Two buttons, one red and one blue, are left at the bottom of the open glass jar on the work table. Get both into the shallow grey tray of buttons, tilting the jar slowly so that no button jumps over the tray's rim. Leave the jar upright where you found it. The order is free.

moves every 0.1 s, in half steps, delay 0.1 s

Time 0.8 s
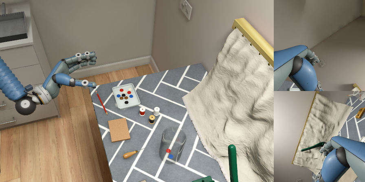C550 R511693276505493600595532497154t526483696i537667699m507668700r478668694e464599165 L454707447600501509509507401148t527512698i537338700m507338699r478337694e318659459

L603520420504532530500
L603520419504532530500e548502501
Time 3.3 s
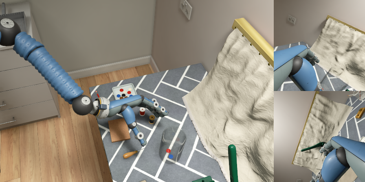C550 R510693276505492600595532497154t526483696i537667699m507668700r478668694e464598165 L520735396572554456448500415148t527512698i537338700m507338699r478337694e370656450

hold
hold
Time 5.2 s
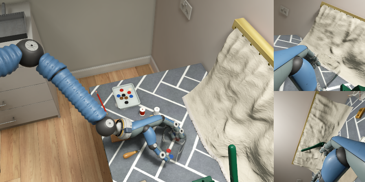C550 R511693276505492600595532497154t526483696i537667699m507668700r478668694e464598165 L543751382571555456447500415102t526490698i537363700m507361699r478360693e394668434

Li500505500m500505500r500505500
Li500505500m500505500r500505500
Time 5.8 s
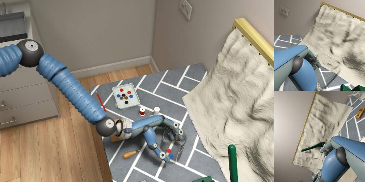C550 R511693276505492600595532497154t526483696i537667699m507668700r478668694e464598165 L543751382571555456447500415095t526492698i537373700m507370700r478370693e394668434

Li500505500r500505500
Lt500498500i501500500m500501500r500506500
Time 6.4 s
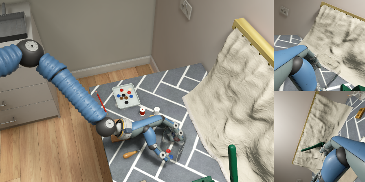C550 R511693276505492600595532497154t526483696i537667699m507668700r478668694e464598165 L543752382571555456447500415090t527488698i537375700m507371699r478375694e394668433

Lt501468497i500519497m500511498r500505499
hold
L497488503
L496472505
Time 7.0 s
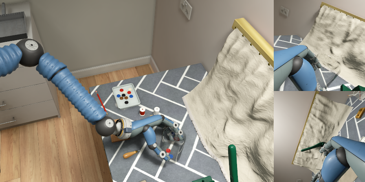C550 R511693276505492600595532498154t526483696i537667699m507668700r478668694e464598165 L542748383571555456447500415090t527489698i537375699m507371699r478375693e393666435

L471418555507508510500
L460418581515514515500
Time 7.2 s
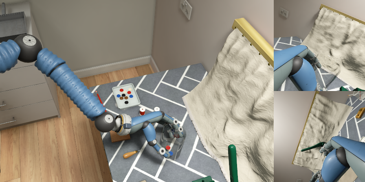C550 R511693276505492600595532498154t526483696i537667699m507668700r478668694e464598165 L540743386570557456446500416090t527489698i537375699m507371699r478375693e391660438

Re505504509 L451426601521520522500e455380544
L447438612524524526500
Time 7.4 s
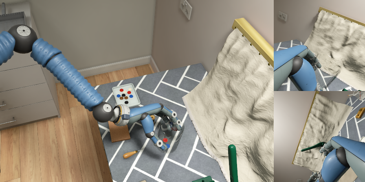C550 R510693276505492600595532498154t526483696i537667699m507668700r478668694e464598165 L536737396563565456441502419090t527489698i537375699m507371699r478375693e387650442

L442452619526524526500
L441462620528524525500
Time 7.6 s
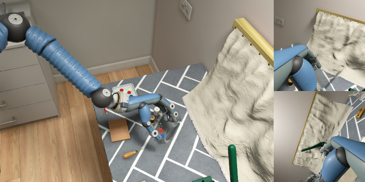C550 R510693276505492600595532498154t526483696i537667699m507668700r478668694e464598165 L532735402556570456436503423090t527489698i537375699m507371699r478375693e382640445

L440470622531524524500
L441476620533524525500
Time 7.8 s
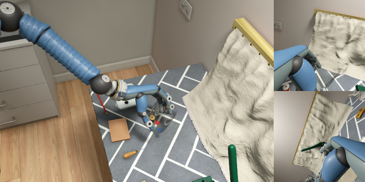C550 R510693276505492600595532498154t526483696i537667699m507668700r478668694e464598165 L527733412548577458431504428090t527489698i537375699m507371699r478375693e379630446

L440482622535524524500
L440486622536522522500
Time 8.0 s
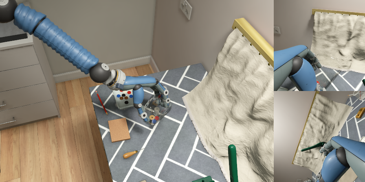C550 R510693276505492600595532498154t526483696i537667699m507668700r478668694e464598165 L521733422540583462425505434090t527489698i537375699m507371699r478375693e378620445

L440490622536522522500
L440494622539520521500
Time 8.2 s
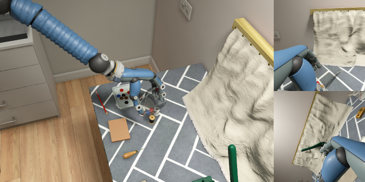C550 R510693276505492600595532498154t526483696i537667699m507668700r478668694e464598165 L516733432533589468421507439090t527489698i537375699m507371699r478375693e378612442

L439496620539520521500
L439500620540518519500t500468498i499518498
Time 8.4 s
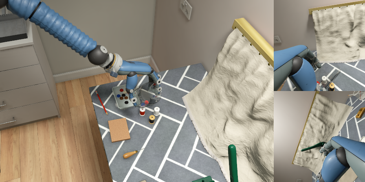C550 R510693277505492600595532498154t526483696i537667699m507668700r478668694e464598165 L511734442526593475417509445090t527489698i537375699m507371699r478375693e380605439

L438506617540518519500
L438510617542518518500
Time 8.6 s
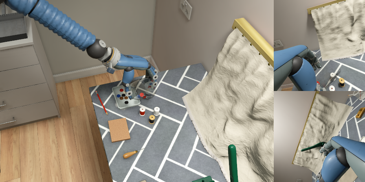C550 R510693276505492600595532498154t526483696i537667699m507668700r478668694e464598165 L506735452520596483413510451090t527489698i537375700m507371699r478376693e381602436

L438514612543518517500
L437518610543516517500
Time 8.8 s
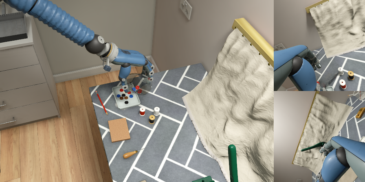C550 R510693276505493600595532497154t526483696i537667699m507668700r478668694e464598165 L500736463515599494410511457090t527489698i536375700m507371699r478376693e381600436

L437522608544514515500
L438524606542514514500e504524511
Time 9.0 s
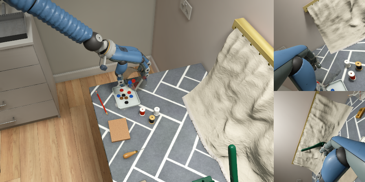C550 R510693276505493600595532497154t526483696i537667699m507668700r478668694e464598165 L495739472511599505408512463090t527489698i536375700m507371699r478376693e380600436

L440526602542512514500
L443526595539512511500
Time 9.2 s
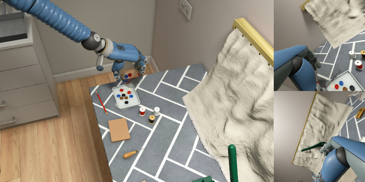C550 R510693276505493600595532497154t526483696i537667699m507668700r478668694e464598165 L489742484507598519406513469090t527489698i536375700m507371699r478376693e379602438

L449524580535510509500t499468497
L458520567530508507500
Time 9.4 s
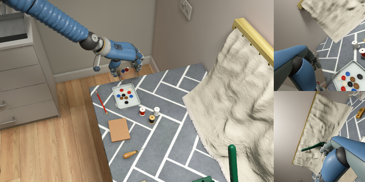C550 R510693277505493600595532497154t526483696i537667699m507668700r478668694e464598165 L485744492505596529405513473090t527489698i536375700m507371699r478376693e376605440

L468514549524506506500
L476508535517502505500
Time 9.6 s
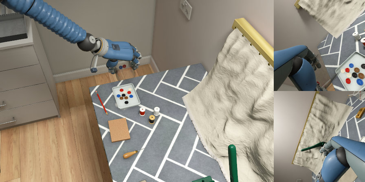C550 R510693277505493600595532497154t526483696i537667699m507668700r478668694e464598165 L482746496505594535404514476090t527489698i536375700m507371699r478376693e375607442

L485504520512502503500
L492498509
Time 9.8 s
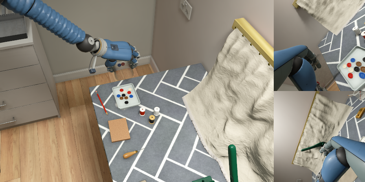C550 R510693277505493600595532497154t526483696i537667699m507668700r478668694e464598165 L481747498504593537404513476090t527489698i536375700m507371699r478376693e375608442

hold
hold
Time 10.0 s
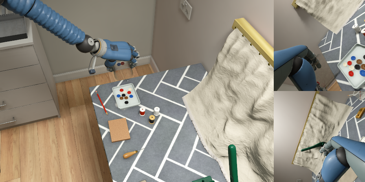C550 R510693277505493600595532497154t526483696i537667699m507668700r478668694e464598165 L481747499504592538404514477090t527489698i536375700m507371699r478376693e375608443

hold
hold
hold
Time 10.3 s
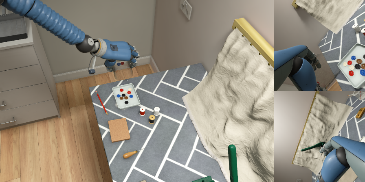C550 R510693277505493600595532497154t526483696i537667699m507668700r478668694e464598165 L481747499504592538404514477090t527489698i536375700m507371699r478376693e375608443

L500492496
L498490495t498468497
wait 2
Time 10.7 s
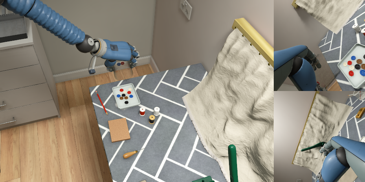C550 R510693277505493600595532497154t526483696i537667699m507668700r478668694e464598165 L481747498504592538404514477090t526489698i536375700m507371699r478375693e375608443

hold
L499494497
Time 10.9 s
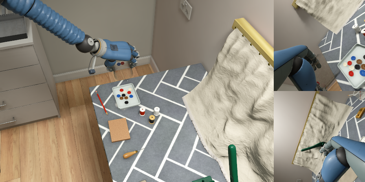C550 R510693277505493600595532497154t526483696i537667699m507668700r478668694e464598165 L481746498504592538404514477090t526489698i536375700m507371699r478375693e375608443

hold
hold
L498496495505500502500
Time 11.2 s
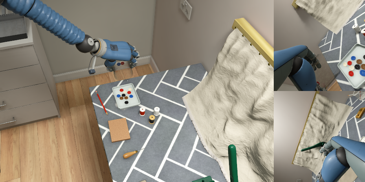C550 R510693277505493600595532497154t526483696i537667699m507668700r478668694e464598165 L481747498504592538404514477090t526489698i536375700m507371699r478375693e375608442

L499502493512500503500
L499510487520500504500e543516482
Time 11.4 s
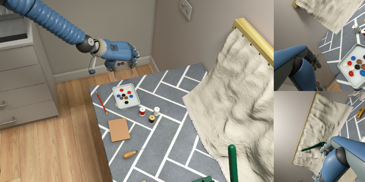C550 R510693277505493600595532497154t526483696i537667699m507668700r478668694e464598165 L481747498504592539404513477090t526489698i536375700m507371699r478375693e376608442

L501516483526500505500e552520477
L502518481530500507500e564522469
